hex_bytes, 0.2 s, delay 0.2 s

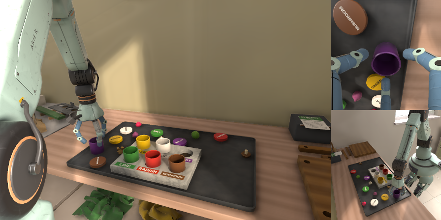R -287 367 701, 0 100 0, -61 0 79, 66, tips 0 -41 146, 35 20 147, -36 20 147. Base. Camera 1267, -2 35 94, 100 5 0

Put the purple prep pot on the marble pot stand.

7FD7FD82E800800800884800800800800800800800800800800800800
